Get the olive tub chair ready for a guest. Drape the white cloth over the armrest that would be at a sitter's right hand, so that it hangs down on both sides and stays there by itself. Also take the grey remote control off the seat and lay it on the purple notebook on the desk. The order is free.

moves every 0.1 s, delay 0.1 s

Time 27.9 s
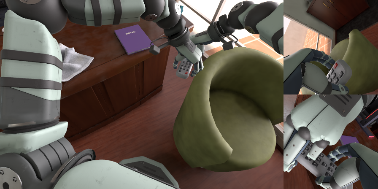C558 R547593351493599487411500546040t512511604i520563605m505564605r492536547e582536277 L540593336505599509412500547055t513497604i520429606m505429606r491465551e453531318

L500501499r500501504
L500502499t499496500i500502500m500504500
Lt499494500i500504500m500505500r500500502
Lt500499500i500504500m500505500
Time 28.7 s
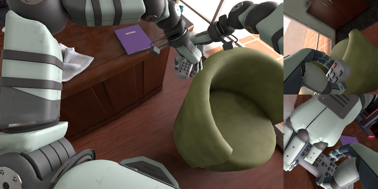C558 R547593351493599487411500546040t512511604i520563605m505564605r492536547e582536277 L540593336505599509412500547044t513493604i520435606m505437606r491466555e453531318

Rt505534490i499482496 Lt501485499i500505499m500505498r500500499
Lt502472495i499510498m500511496r500500497
Lt503465491i499516496m500516494
Lt502467491
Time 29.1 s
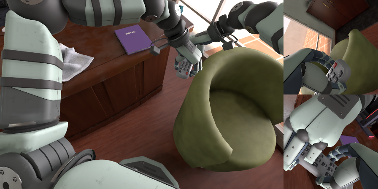C558 R547593351493599487411500546040t512511605i521563606m506564605r492536547e582536277 L540593336505599509412500547041t513490604i520436605m505437605r491466554e453531318

Lt502466491i498518496m499518494r500500498
Lm499517494r500500498
Lr500500498
hold
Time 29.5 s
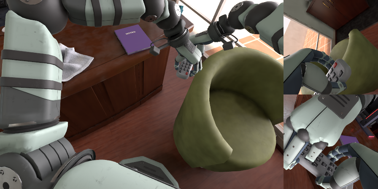C558 R547593351493599487411500546040t513511605i521563606m506564605r492536547e582536277 L540593336505599509412500547040t513490605i520437605m506438605r491466551e453531318

Rt502518497i499491498m499491498 Lr500499498
Rt500501500i500499500m500499500
Rt500499500i500501500m500501500
Lr500499498
Rt501500500i500501500m500501500
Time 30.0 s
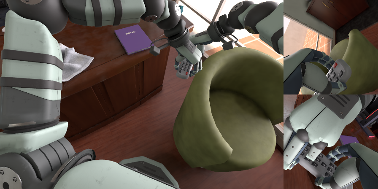C558 R547593351493599487411500546044t512509605i521565606m506566606r492536547e582536277 L540593336505599509412500547040t513490605i520437605m506438605r491465549e453531318

R500500499i500501500m500501500
Rt500496500i500505500m500505500
Rt500495500i500508500m500508500r500499504
Rt500496500i499507500m500506500
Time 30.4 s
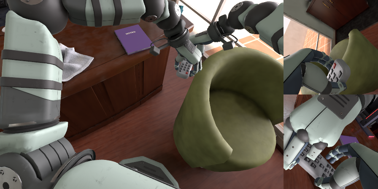C558 R547593351493599487411500546048t513507605i521568606m506568605r492536547e582536277 L540594336505599509412500547040t513490605i520437605m506439605r491464547e453531318

Rt500499500r500500505
R501496500t500499500i499503500m500502500r500499505
R503490502t500497500i500504500m500504500
R508482504r500499503
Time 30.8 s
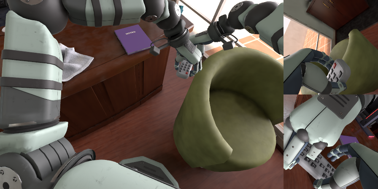C558 R547592352493599486411500546057t513504605i520574606m506574605r492534553e581536277 L540594336505599509412500547040t513490605i520437605m506439605r491464547e453531318

R516475505501502500500t500498500
R526475500503504500500 L498499501501499500500e499504503
R537482491504507501500 L495499504501497500500
R545489483505509502500 L491499509500495500500
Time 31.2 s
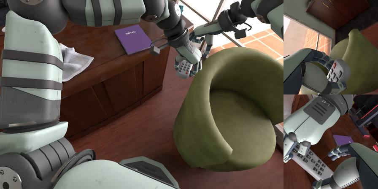C558 R556583353493599489413499550062t513502605i520577606m506577605r492534555e585533273 L540594336505599509411500546040t513490605i520437605m506439605r491464547e452532318

R549493479506511502500 L485498515501491500500
R550494478507511501500e536497465 L480497522501488500500
R549495478507511501500 L475497526501487500500t502465490i499516496m499515495
R548495478506511501500 L473498528501485500500
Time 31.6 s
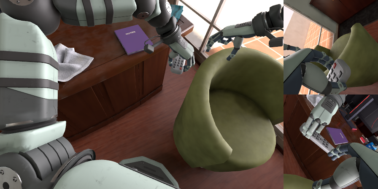C557 R576580345489599500422491562062t513502605i520577606m506577605r492534555e600530258 L533593344504599511406500533040t513490605i520437605m506439605r491464547e446532318

R549496478506511501500 L473497529501485500500
R549495478506511501500 L473497529501485500500
R549496477506511502500 L473497529501485500500
R549496478506510502500 L474498529502485500500
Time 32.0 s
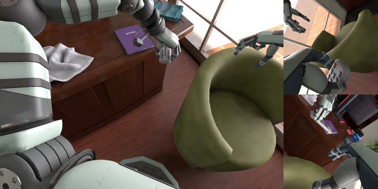C558 R596579336488599511433484573062t513502605i520577606m506577605r492534555e610531242 L522592357501599512401499512039t512490605i520437605m505438605r491464547e439532318

R549498478506510502500 L475499530502486500500
R548499478505511502500 L476501532501486500500
R548500478504511502500 L478503535501487500500
R548499478504510502500 L480505536501487500500t504466490m499516495
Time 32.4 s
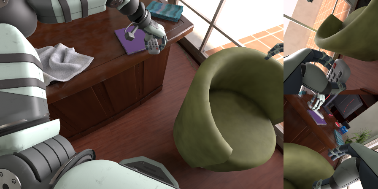C557 R617578328486597521446475580062t513502605i520577606m506577605r492534555e616536230 L511593370498599513400499491039t512490605i520437605m505438605r491464547e436534318

R549499479505510502500 L481506536501487500500
R549500478505511502500 L481506537501487500500
R548500478504511502500 L481505537501488500500
R546499479504510502500 L482505534501489500500
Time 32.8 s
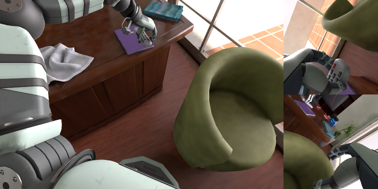C557 R638579319487595530460468586062t513502605i520577606m506577605r492534555e619540222 L503596386496599513404499472039t513490605i520437605m505438606r491464547e440537320

R544499480504510502500 L483505531502489499500
R537500483504508502500 L486504525502491500500
R525499487503506501500 L490502516501494500500
R514499493 L495500508
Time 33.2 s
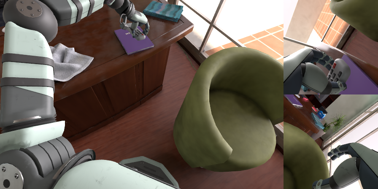C557 R655579311488592536472462588062t513502605i520577606m506577605r492534555e621545220 L497598399494599514409500459039t513489605i520437605m505438606r491464547e443541323

L497500503
R499499499
R498498499
hold
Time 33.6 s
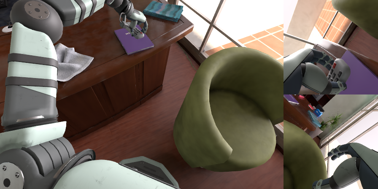C558 R658579310489592537473461588062t513502605i520577606m506577605r492534555e621545220 L496598400494599514409500458039t513489605i520437605m505438606r491464547e444541323

hold
L499499499500499500500
R497498499
hold
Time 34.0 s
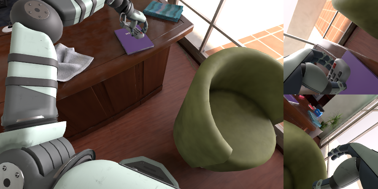C557 R658579310489592537473461588062t513502605i520577606m506577605r492534555e621545220 L496598400494599514410500457039t513489605i520437605m505438606r491464547e444541323

R497498499
hold
hold
L499504499
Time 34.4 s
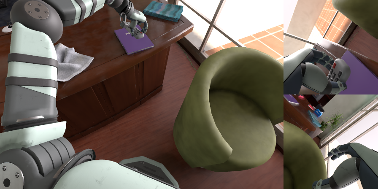C557 R657579310489592537473461588062t513502605i520577606m506577605r492534555e621545220 L496598400494599514410500457039t513489605i520437605m505438606r491464547e444541323

L498509500
L498517501
L498521501
L498519500e500515506
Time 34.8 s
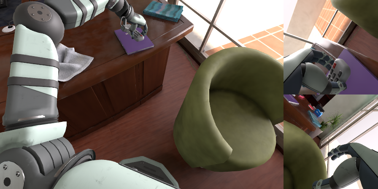C558 R657579310489592537473461588062t513502605i520577606m506577605r492534555e621545220 L496606401493599514410500457039t513489605i520437605m505438606r491464547e443544324

L498512500e501512505
L498506500
L499501499500501500500
R499499499
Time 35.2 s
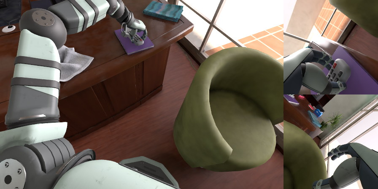C557 R657579310489592537473461588062t513502605i520577606m506577605r492534555e621545220 L496608401494599514409500458039t513490605i520437605m505438606r491464547e443547325

hold
L499500499
L499502499
L499504499
L499505499
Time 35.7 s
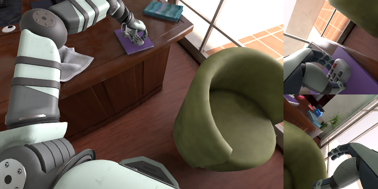C557 R658579310489592537473461588062t513502605i520577606m506577605r492534555e621545220 L496609401494599514409500458039t513490605i520437605m505438606r491464547e443547325

L499505499
L499506499
L499506499
L499506499
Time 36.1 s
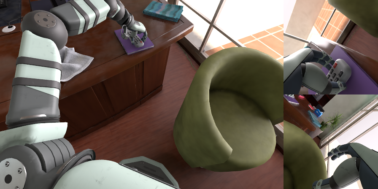C557 R658579310489592537473461588062t513502605i520577606m506577605r492534555e621545220 L496611401494599514409500458039t513490605i520437605m505439605r491464547e443548326

L499499499t501466490i498517496
hold
hold
hold
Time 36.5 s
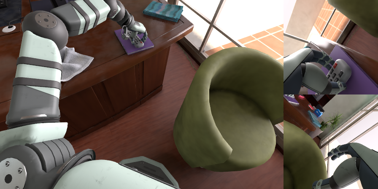C557 R658579311489592537473461588062t513502605i520577606m506577605r492534555e621545220 L496611401494599514409500458039t513490604i520437605m505439605r491464547e443548326

hold
hold
L492498496499500499500t501479496i499510498m500510497
L483496492t500496500i500502500m500502500
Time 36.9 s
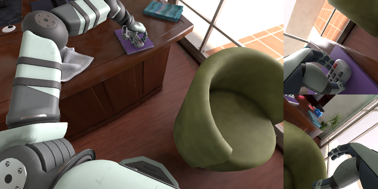C557 R657579310489592537473461588062t513502605i520577606m506577605r492534555e621545220 L495611400494599513409500458040t512490604i520437605m505438606r491464547e442548325

L470492487498499499500t500501500i500499500m500499500
L460488482498499499500
L454486478498499499500t501500500i500499500m500499500
L452486477497499499500i500497500m500497500r500501502
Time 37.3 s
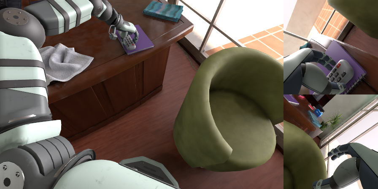C557 R657579310489592537473461588062t513502605i520577606m506577605r492534555e621545220 L481607394495599511410500457042t512491604i520436605m505437606r491464547e427544320

L451487477496499498500i500496500m500495500r500501504
L451487478t500499500i500497500r500501504
L451487477497500499500t500498500r500501505
L451486477496500499500m501499500r500501504e471503479
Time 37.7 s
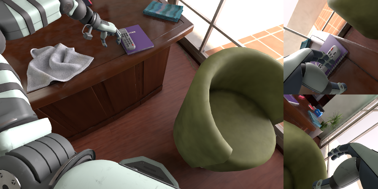C557 R658579311489592537473461588062t513502605i520577606m506577605r492534555e621545220 L461601384497600507410501456046t513491605i520433605m505433606r491466552e411542310

L451486477496499499500
L452487478497499499500t500499500r500500502
L454487478497499499500
L457488479497499499500
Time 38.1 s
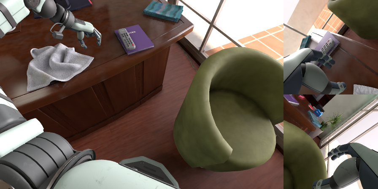C557 R658578311489592537473461588062t513502605i520577606m506577605r492534555e622545220 L441596375500600502411501455045t513490605i520433605m506432606r491466555e400544301

L467490484
L479494490498500500500
L490497495
hold
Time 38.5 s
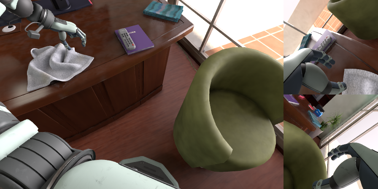C557 R658578311489592537473461588062t513502605i520577606m506577605r492534555e622545221 L431593370500600500411500455045t513490605i520433605m506432606r491466555e397544297

L499499499
hold
L500501499
L500508500
L499517502
